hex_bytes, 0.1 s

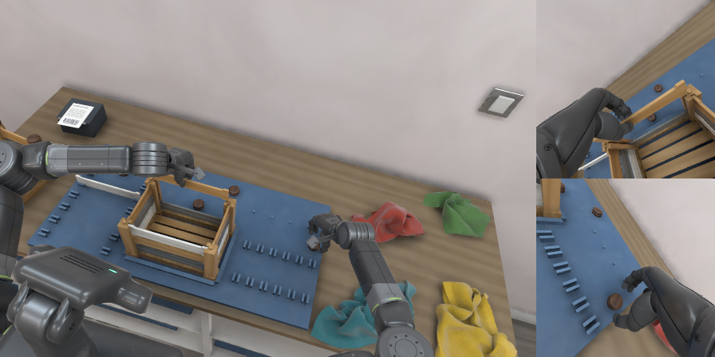R 258 941 550, 0 100 0, -27 0 96, 52, tips 15 13 124, 23 80 125, 7 80 125, -10 40 66, -22 39 60. L -138 787 618, 1 100 3, -26 3 -96, 1, tips 15 -39 125, 24 -55 126, 7 -55 125, -10 -43 56, -22 -42 51. Base. Camera 1003, 9 77 63, 99 -11 0

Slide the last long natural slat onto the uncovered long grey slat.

80080080080080080075D8008008008008008008008008008008008008008008007F27FF800800800800FFF8038188108008008007FE8107FD800800800800800800800800800
